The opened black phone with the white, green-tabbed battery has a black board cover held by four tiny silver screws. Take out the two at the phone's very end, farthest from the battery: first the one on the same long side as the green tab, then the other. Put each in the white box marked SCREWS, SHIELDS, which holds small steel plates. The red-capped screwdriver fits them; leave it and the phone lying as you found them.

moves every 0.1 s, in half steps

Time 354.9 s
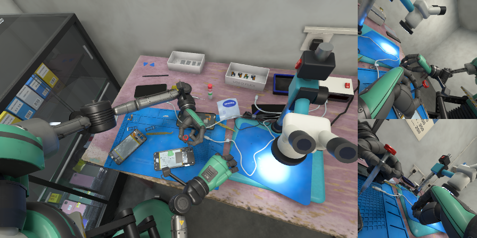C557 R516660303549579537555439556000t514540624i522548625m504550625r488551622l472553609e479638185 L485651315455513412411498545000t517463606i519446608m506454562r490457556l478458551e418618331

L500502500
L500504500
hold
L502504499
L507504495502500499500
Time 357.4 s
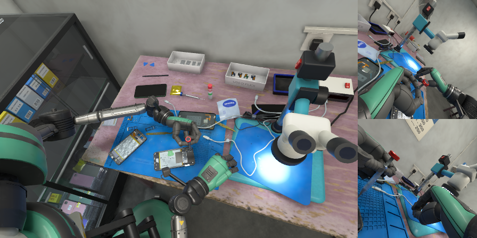C557 R516660303549579537555439556000t514539624i522548625m504550625r488551622l472553609e480638185 L488652315524514404403499475000t519463606i519446607m506454562r490457556l478458551e378622328

L499506498500470500500e456498482
L499506498500470500500
L499504498500470500500
L499504498497468500500e463518455
L498504501497468500500
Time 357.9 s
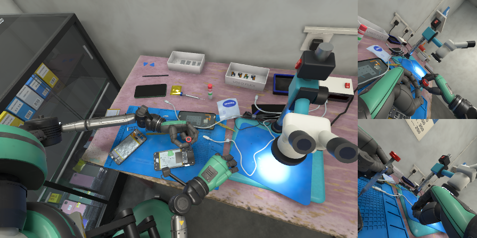C557 R516660303549579537555439556000t514539624i522548625m504550625r488551622l472553609e480638185 L489652315549514414413499450000t519463606i519446607m506454562r490457556l478458551e368623321

L498504501500470500500
L497504500500470500500
L497504500499468498500
L499504498499468498500
L500504500500470500500
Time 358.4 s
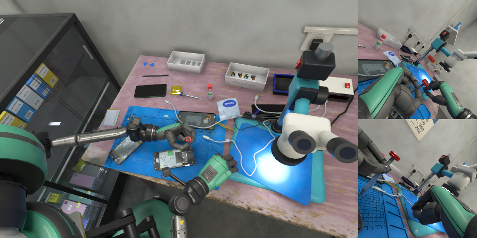C557 R516660303549579537555439556000t514539624i522548625m504550625r488551622l472553609e480638185 L489653315572514432431499428000t519463606i519446607m506454562r490457556l478458551e360626310

L498504501500470500500
L498504501499470498500
L498504501499468498500
L498504501498468501500
Ri500503500 L497504500498470501500
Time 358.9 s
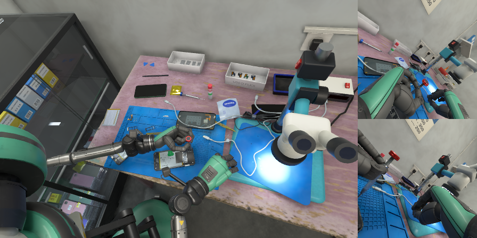C557 R516660303549579537555439556000t514539624i522548625m504550625r488551622l472553609e480638185 L490653316588514454454499411000t519463606i519446607m506454562r490457556l478458551e358631295

L498504501500470500500
L498504501500470500500
L498504501500474500500
L500504500500480500500
L500504500500488500500
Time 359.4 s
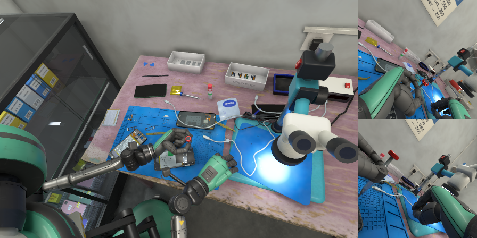C557 R516660303549579537555439556000t513540624i521548625m504550625r488551622l472553609e480638185 L490653317596514476476499403000t519463606i519446607m506454562r490457556l478458551e361635275

hold
hold
L498502501
L498498501
L498494501
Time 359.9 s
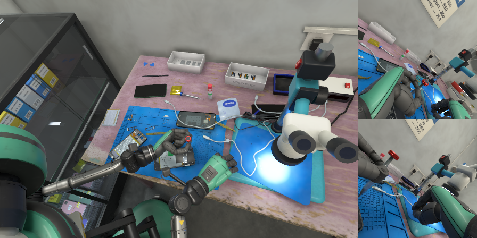C557 R516660303549579537555439556000t513540624i521548625m504550625r488551622l472553609e480638185 L490653317596514478477499403000t519463606i519446607m506454562r490457556l478458551e361635274

L500490500
L500488500499508498500
L501488502499518498500
L500490503500526500500
L500494503500534500500
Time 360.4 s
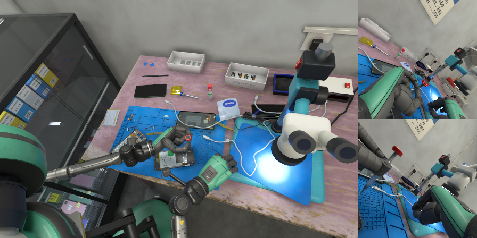C557 R516660303549579537555439556000t514540624i521548625m504550625r488551622l472553609e480638185 L490650317593513466466499406000t519463606i519446608m506454562r490457556l478458551e357632287

L500496500500538500500
L500498500501536502500
L500498500501536502500e506470581
L501500502500538500500
L500500503500538500500
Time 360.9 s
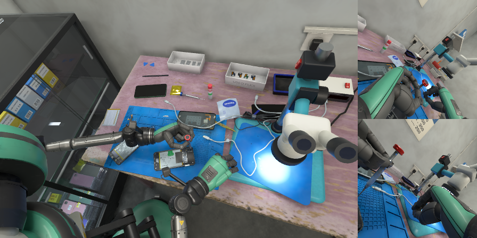C557 R516660303549579537555439556000t514540624i521549625m504550625r488551622l472553609e480638185 L489650316576513436436499423000t519463606i519446608m506454562r490457556l478458551e358625309

L500500503501536502500
L500500500501536502500
L500500500498536501500
L501498502498536501500
L501500502501538502500
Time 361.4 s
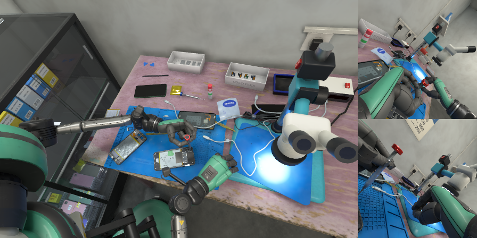C557 R516660303549579537555439556000t514540624i521549625m504550625r488551622l472553609e480638185 L488649315550513414414498450000t519463606i519446608m506454562r490457556l478458551e366621322

L500500500501538502500
L500500500501536502500e547492533
L500500500500536500500
L500498503500536500500
L500500500501536502500
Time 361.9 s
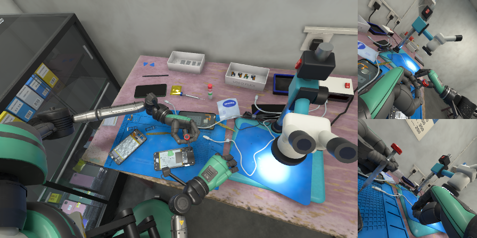C557 R516660303549579537555439556000t514540624i521549625m504550625r488551622l472553609e479638185 L487649315517513402402498482000t519463606i519446608m506454562r490457556l478458551e380621330

L502500499501536502500
L502498499500536500500
L500498500500538500500
L500498500501538502500
L502498499501536502500
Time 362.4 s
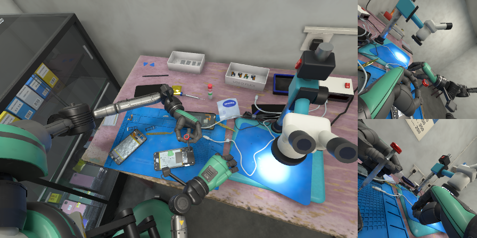C557 R516660303549579537555439556000t514540624i521549625m504550625r488551622l472553609e480638185 L486649315483513402401498517000t519463606i519446607m506454562r490457556l478458551e398621332

Ri501502500 L502498499502536499500
L502500499502536499500
L500502500500528500500
L499502498500520500500
L499504498
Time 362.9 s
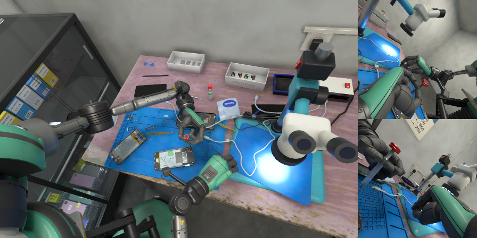C557 R516660303549579537555439556000t514540624i522548625m504550625r488551622l472553609e480638185 L485649315456513411410499544000t519463606i519446607m506454562r490457556l478458551e416619331

L500508500500504500500
L500506500
L500504500
hold
hold
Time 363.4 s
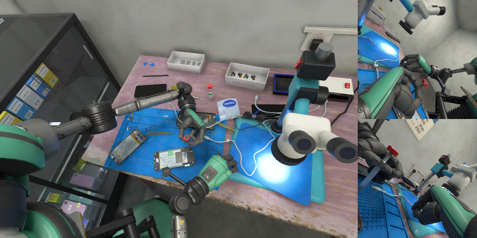C557 R516660303549579537555439556000t514540624i522548625m504550625r488551622l472553609e480638185 L485651315455513412411499545000t519463606i519446608m506454562r490457556l478458551e418619330

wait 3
L502500499
L503500498t501484491
L505500497
Ri500502500 L507500495
L506500498
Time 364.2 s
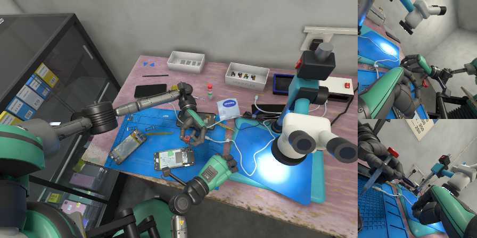C557 R516660303549579537555439556000t514540624i522548625m504550625r488551622l472553609e480638185 L486651315455513412411499545000t517463606i519446608m506454562r490457556l478458551e419619330

L504500499
L502500499
hold
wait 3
L498500501
L496498501
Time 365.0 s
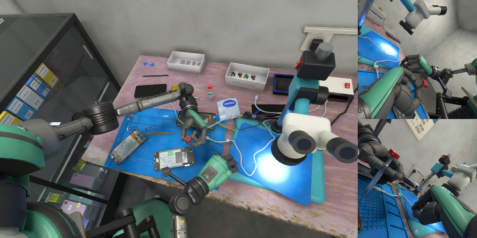C557 R516660303549579537555439556000t514540624i522548625m504550625r488551622l472553609e480638185 L486651315455513412411499545000t517463606i519446608m506454562r490457556l478458551e420619330

L494498502
L494498502
L496500501
L497500502
hold
